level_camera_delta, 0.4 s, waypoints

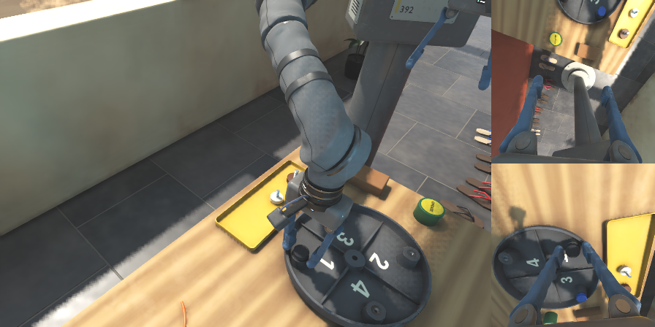R 145 546 378, 0 100 0, -75 0 66, 40. L 427 296 642, 0 100 0, -86 0 51, 124. Camera 1397, 5 66 75, 100 -7 0

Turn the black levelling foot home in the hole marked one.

R500500500500461500500 L500500500
